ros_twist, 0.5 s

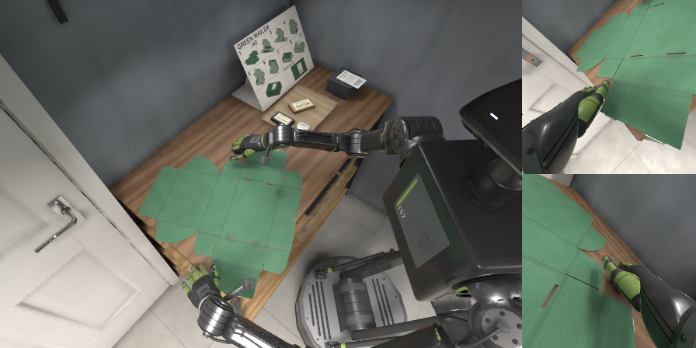R 474 -446 863, 11 -9 -99, 89 -43 14, 0, tips 64 96 80, 23 80 105, 4 84 111, -13 79 106, -31 69 92. L 581 56 859, -9 2 -100, -57 82 7, 28, tips 56 -104 74, 26 -141 100, 5 -153 102, -17 -145 97, -40 -123 85. Base. Camera 457 267 1770, -3 -58 -82, -100 4 0

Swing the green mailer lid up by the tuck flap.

right_twist: {linear: {x: -0.002, y: 0.000, z: -0.012}, angular: {x: 0.00, y: 0.00, z: 0.00}}
right_gripper: {position: 0.000}
right_thumb: {thumb_x: 0.000, thumb_y: 0.000, thumb_z: 0.000}
right_index: {index_x: 0.000, index_y: 0.000, index_z: 0.000}
right_middle: {middle_x: 0.000, middle_y: 0.000, middle_z: 0.000}
right_ring: {ring_x: 0.000, ring_y: 0.000, ring_z: 0.000}
right_little: {little_x: 0.000, little_y: 0.000, little_z: 0.000}
left_twist: {linear: {x: -0.001, y: 0.000, z: -0.011}, angular: {x: 0.00, y: 0.00, z: 0.00}}
left_gripper: {position: 0.028}
left_thumb: {thumb_x: 0.000, thumb_y: 0.000, thumb_z: 0.000}
left_index: {index_x: 0.000, index_y: 0.000, index_z: 0.000}
left_middle: {middle_x: 0.000, middle_y: 0.000, middle_z: 0.000}
left_ring: {ring_x: 0.000, ring_y: 0.000, ring_z: 0.000}
left_little: {little_x: 0.000, little_y: 0.000, little_z: 0.000}
cmd_vel: {linear: {x: 0.000, y: 0.000}, angular: {z: 0.000}}
